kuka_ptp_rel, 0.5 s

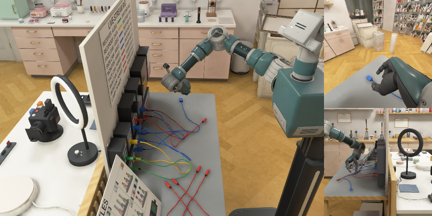R joints 110 51 -138 91 -98 105 27, 469 -458 125, 20 -57 -80, -94 -35 2, 16, tips 15 25 124, 15 69 126, 7 44 74, -10 40 66, -22 39 59. Torso joints 732. Base. Camera 576 896 972, 0 -81 -58, -100 3 -3

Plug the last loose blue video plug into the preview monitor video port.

PTP_REL {A1 -8.19, A2 -1.11, A3 2.31, A4 -11.70, A5 7.84, A6 -0.83, A7 5.98}
